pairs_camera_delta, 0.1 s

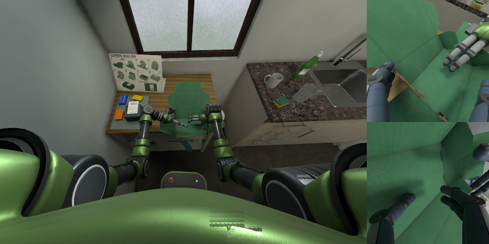R 71 4 930, -71 22 66, -68 -43 -59, 49, tips 0 -34 146, 12 33 147, -12 33 147. L -33 -39 904, 68 -10 72, 60 63 -48, 126, tips 0 104 126, 12 -74 147, -12 -74 147. Base. Camera 864, 0 -47 -88

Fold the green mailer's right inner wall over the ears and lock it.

R: position x=+1 y=+6 z=+8 rotation rx=-0.3 ry=-0.1 rz=+0.0 grip=+30 thumb thumb_x=+0 thumb_y=-29 thumb_z=-1 index index_x=+0 index_y=+0 index_z=+0 middle middle_x=+0 middle_y=+0 middle_z=+0 | L: position x=+7 y=+6 z=+3 rotation rx=-0.1 ry=-0.1 rz=+0.3 thumb thumb_x=+0 thumb_y=+0 thumb_z=+1 index index_x=+0 index_y=+0 index_z=+0 middle middle_x=+0 middle_y=+1 middle_z=+0 | base forward=+0 left=+0 turn_left=+0.0
